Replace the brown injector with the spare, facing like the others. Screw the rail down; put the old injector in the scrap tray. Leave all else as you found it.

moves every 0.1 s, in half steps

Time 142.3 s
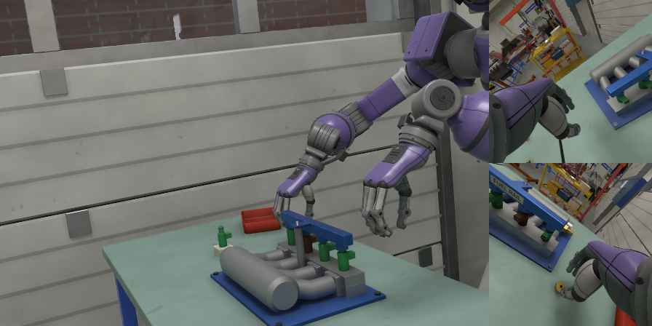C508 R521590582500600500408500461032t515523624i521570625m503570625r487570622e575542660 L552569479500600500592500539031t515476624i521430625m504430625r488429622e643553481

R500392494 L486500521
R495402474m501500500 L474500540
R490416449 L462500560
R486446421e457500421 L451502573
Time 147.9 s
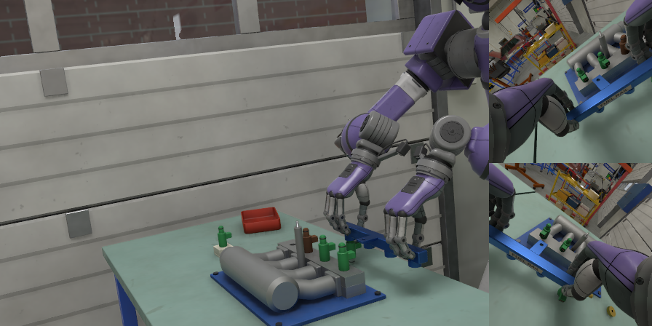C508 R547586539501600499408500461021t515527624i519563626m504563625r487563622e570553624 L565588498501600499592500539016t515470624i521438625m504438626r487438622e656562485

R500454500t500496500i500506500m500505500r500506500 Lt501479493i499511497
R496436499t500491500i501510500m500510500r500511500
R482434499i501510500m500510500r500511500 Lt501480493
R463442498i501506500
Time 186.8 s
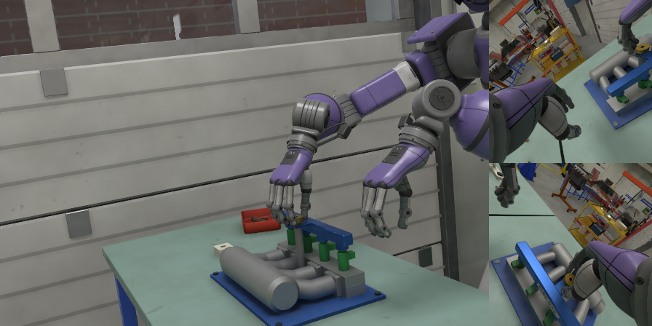C508 R517574525499600500434500425030t515524625i521569625m504569625r488570622e558533614 L553570479500600500592500538037t515479624i521427626m504427625r487427622e644551478

R513498504
R522496511499500498500
R493500529
R461502541i500499500
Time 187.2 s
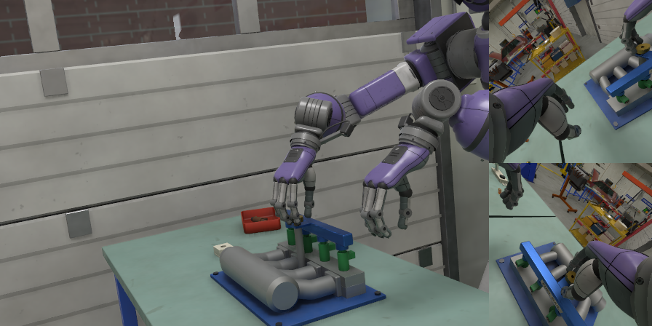C508 R519573526500600499434499425034t515524625i522573626m504574626r488570622e558533617 L553570479500600500592500538037t515479624i521427626m504427625r487427622e644551478

R449502518m500494498
R458498479i499493499m500499500
R504498445i500498499
R550502437
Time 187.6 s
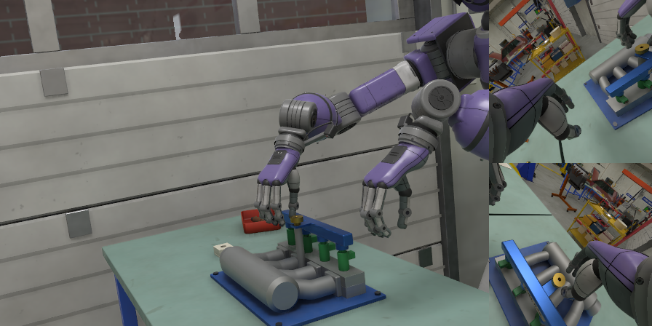C508 R512573524501600500434500425030t512523625i521568625m504569625r488570622e558532611 L552570479500600500592500538037t515479624i521427626m504427625r487427622e644551478

R581500459i500501500e505510489
R590496478t513505501
R534498520t507504500
R472504546t502501500
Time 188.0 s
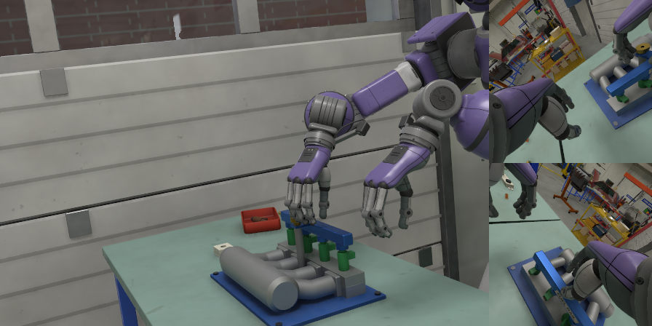C508 R526573520500600499434500425030t516524625i521569625m504569625r488571622e558534612 L553570479500600500592500538037t515479624i521427626m504427625r487427622e644551478

R448504535t499500500
R451506519
R472502504r499497499
hold
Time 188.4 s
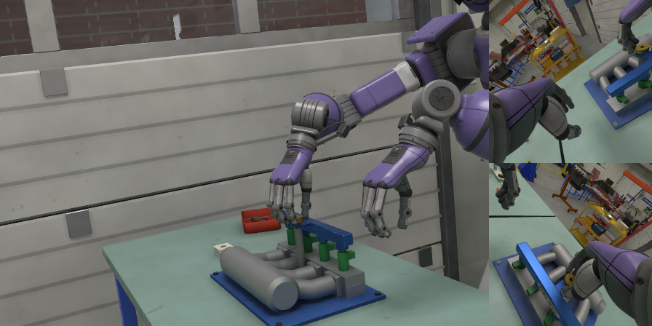C508 R517573524501600500434500425030t515524625i521569625m504569626r488569622e558533614 L552570479500600500592500538037t515479624i521427626m504427625r487427622e644551478

R500500500r500501500
Rr500501500
hold
hold
Rt500507500i500495500m500494500r500495500
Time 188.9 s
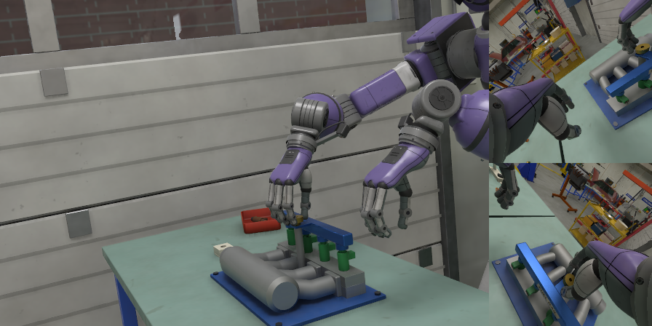C508 R517573524501600500434500425030t515524625i521569625m504569626r487570621e558533614 L553570479500600500592500538037t515479624i521427626m504427625r487427622e644551478

Rt500512500i500489500m500488500r500489500
Rt500505499i500497500m500499500r500494500
Rt501514495i500495498m500498498r500496500
Rt503526489i499489495m500494496
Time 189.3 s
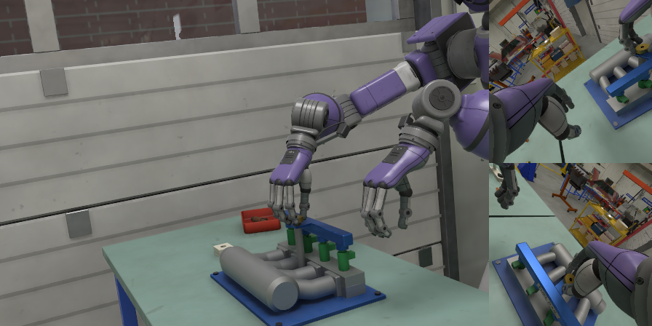C508 R517573525501600500434500425019t515531624i521564625m504565625r487561621e558533614 L553570479500600500592500538037t515479624i521427626m504427625r487427622e644551478

Rt503528489i499487495m500492496
Rt503529487i499485494m501491496
Rt503530487i499484494
R497500497500506500500m501491496
R497500497500520500500
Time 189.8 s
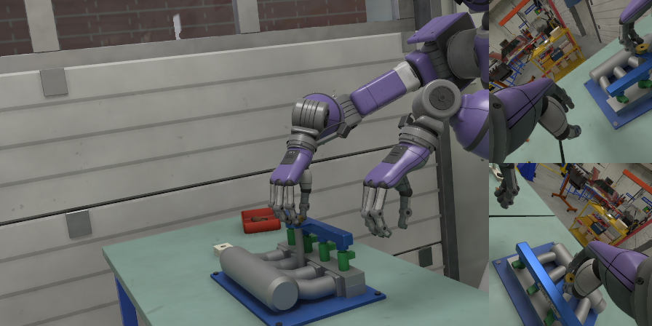C508 R517574525501600500433500426017t515532624i521563624m504564625r487561621e558533613 L553570479500600500592500538037t515479624i521427626m504427625r487427622e644551478

R499500498500542500500
R498500499500566500500
R496500499500580500500e508502452
R496500501502586501500t509529487m500488496
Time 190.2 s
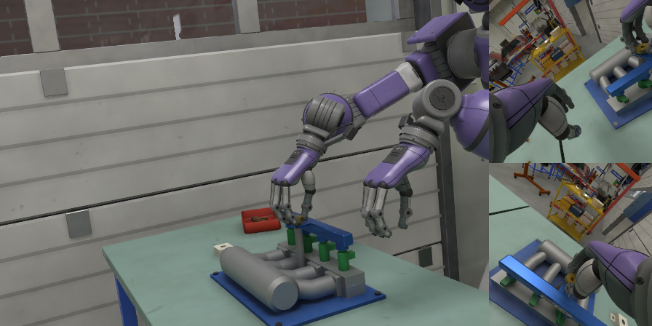C508 R518574524501600499409501460016t510533623i522561624m504567625r487561621e559534607 L553570479500600500592500538037t515479624i521427626m504427625r487427622e644551478

R494498505501578502500
R496498505501556502500t512529488i499488496m500486495
R496500507502536501500
hold
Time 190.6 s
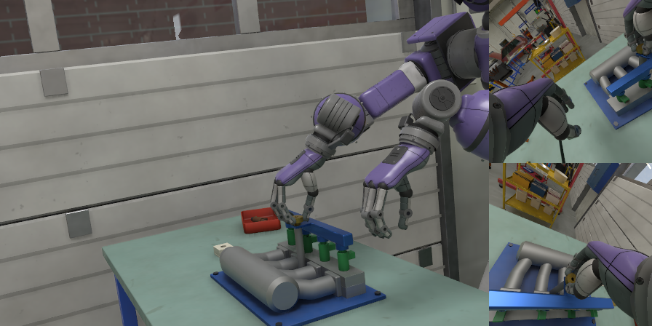C508 R517574523500600499400500500016t509533623i523560624m504568626r487561621e562534597 L553570479500600500592500538037t515479624i521427626m504427625r487427622e644550478

Rt513528487m501485494
hold
Rt514528488i497488495
R498498508t508515496i498494498m500492498 L503494503t500505500i500495500m500494500r500494500
Rt499500500i500499500m499500500 L511486505t500511500i500489500m500489500r500488500
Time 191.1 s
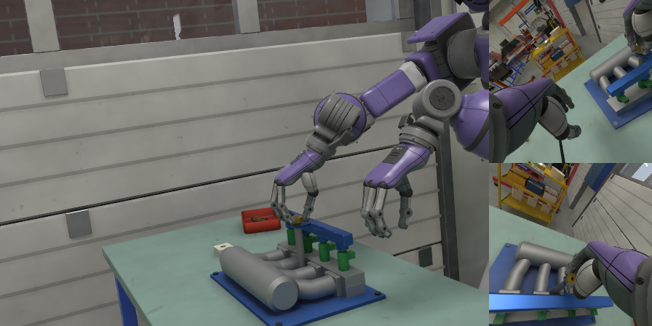C508 R517574523500600499400500501016t510533623i522561624m505568626r487561621e562534596 L553569479500600500592500538039t515480624i521426626m504426625r487426622e644550478

R497498510t499499500i500501500m500501500r500501500 L521476508t500515500i500485500m500485500r500485500
R498496508t500499500i500502500m500501500r500502500 L528468512t500513500i500487500m500488500r500487500
R498490508t501499500i500502500m500502500r500503500 L530462513
R496480507t501498500i500502500m500502500r500504500 L531458515
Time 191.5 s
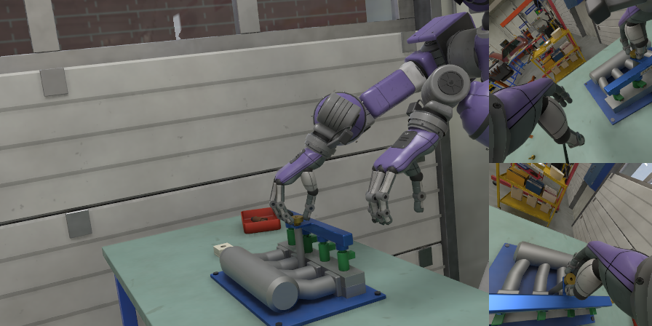C508 R517573524500600500400500502022t509530624i523564625m504570626r487563621e562534597 L558563481500600500592501538071t515496624i521410626m504410625r487409622e646550476

R500464506t502489500i499509500m500507499r500511500 L531460515
R504442507500498500500t504483500i498516500m500512499r500515500 L531460513
R510434522500492500500t504481501i498519501m500516500r500516500e481474528 L528464510
R522438546500486500500t503483501i499518501m500517500r500518500e477480556 L522472509
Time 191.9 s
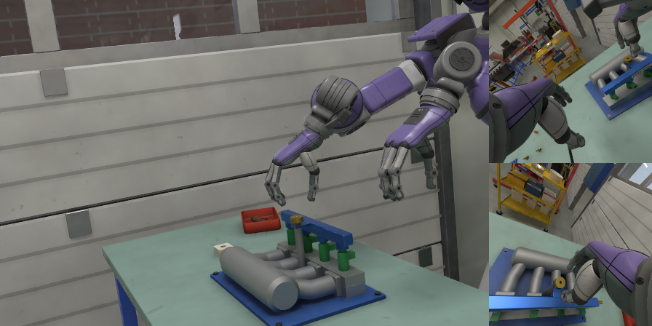C508 R518562527500600500400500500052t513514624i522580625m504582625r487578622e559530599 L565555484499600500592501538073t515497624i521409626m504410625r487408622e647548474

R532452570500478500500t502488500i499511500m500510500 L513482506
R538464584501472498500m500503500 L505492504
R541474589501472498500m500499500
R542478590501472498500
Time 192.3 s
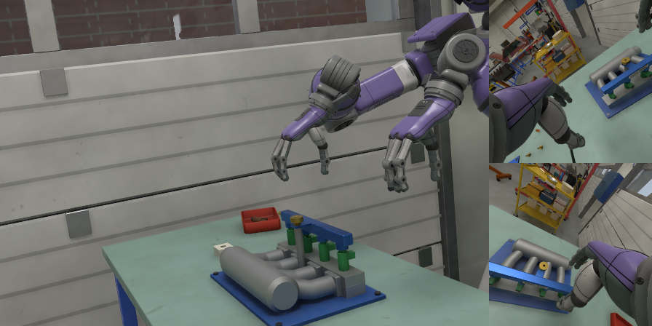C508 R526553543500600499402499482073t515503624i521591625m504591626r487591622e557530619 L566552485500600500592500538073t515497624i521409626m504410625r487408622e648547474

R542480585501472498500 L500500500
R536480577501474498500
R529484563501478498500e511486576
R520490539501486498500e508486550
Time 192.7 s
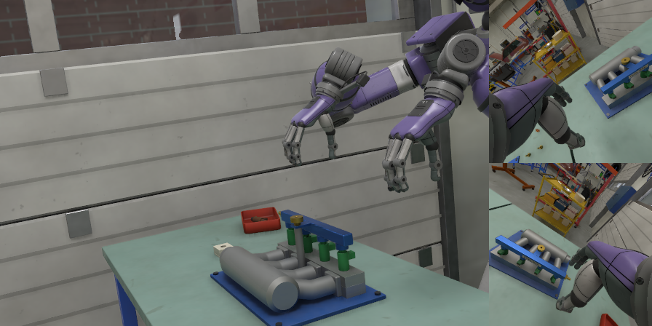C508 R534549560500600499407500464073t515503624i521591625m504591626r487591622e559529639 L567552485500600500592500538073t515497624i521409626m504410625r487408622e647547474

R509494519
R504498507
hold
R500500500500498500500
